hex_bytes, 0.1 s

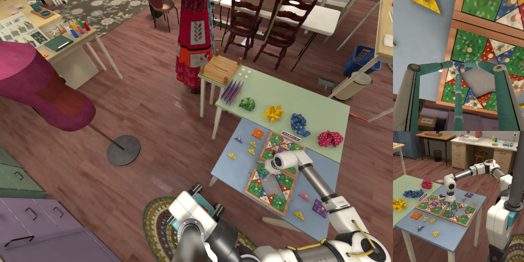R 424 983 194, 0 100 0, 67 0 -74, 30, tips 0 -22 199, 19 11 200, -18 10 200. Base. Camera 1040, -1 89 46, 100 1 0

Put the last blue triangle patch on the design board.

86E70C7FC8037FD763CA4800800800800800800800800800800800800
